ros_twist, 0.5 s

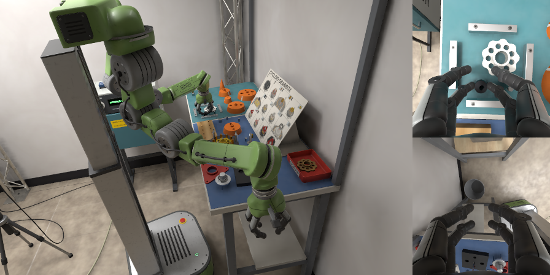R 286 -575 131, 10 -2 -99, -97 24 -10, 25, tips 18 -20 146, 18 21 147, -18 21 147, -18 -20 147. L 466 365 27, 9 36 -93, 97 -23 0, 35, tips 18 25 147, 18 -25 147, -18 -19 149, -18 19 149. Base. Camera 9 -951 759, 27 79 -56, 92 -38 -11

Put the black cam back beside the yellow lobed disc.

right_twist: {linear: {x: 0.000, y: 0.000, z: 0.000}, angular: {x: 0.00, y: 0.00, z: 0.00}}
right_gripper: {position: 0.025}
right_thumb: {thumb_x: 0.000, thumb_y: 0.000, thumb_z: 0.000}
right_index: {index_x: 0.000, index_y: 0.000, index_z: 0.000}
right_middle: {middle_x: 0.000, middle_y: 0.000, middle_z: 0.000}
right_ring: {ring_x: 0.000, ring_y: 0.000, ring_z: 0.000}
left_twist: {linear: {x: -0.004, y: -0.024, z: 0.110}, angular: {x: 0.02, y: 0.00, z: -0.05}}
left_gripper: {position: 0.035}
left_thumb: {thumb_x: 0.000, thumb_y: 0.000, thumb_z: 0.000}
left_index: {index_x: 0.000, index_y: 0.000, index_z: 0.000}
left_middle: {middle_x: 0.000, middle_y: 0.000, middle_z: 0.000}
left_ring: {ring_x: 0.000, ring_y: 0.000, ring_z: 0.000}
cmd_vel: {linear: {x: 0.000, y: 0.000}, angular: {z: 0.000}}
